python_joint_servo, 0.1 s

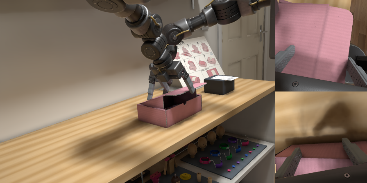R joints 84 -3 -117 44 -48 21 -35, 664 -7 59, 9 31 -95, 5 -95 -31, 88. L joints 95 21 -118 100 -33 9 -98, 510 31 129, -4 -52 -85, -100 -2 6, 109. Torso joints 795. Base. Camera -101 793 384, 72 -65 -25, -68 -72 -9
right.servo_j([1.470, -0.051, -2.036, 0.772, -0.846, 0.364, -0.609])
right.gripper.move(0.088)
left.servo_j([1.659, 0.374, -2.063, 1.739, -0.572, 0.162, -1.715])
left.gripper.move(0.109)
torso.move(0.795)
base.move(0.000, 0.000, 0.000)

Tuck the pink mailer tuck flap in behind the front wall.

right.servo_j([1.468, -0.050, -2.034, 0.780, -0.848, 0.366, -0.610])
left.servo_j([1.682, 0.326, -2.093, 1.826, -0.603, -0.095, -1.704])
left.gripper.move(0.099)
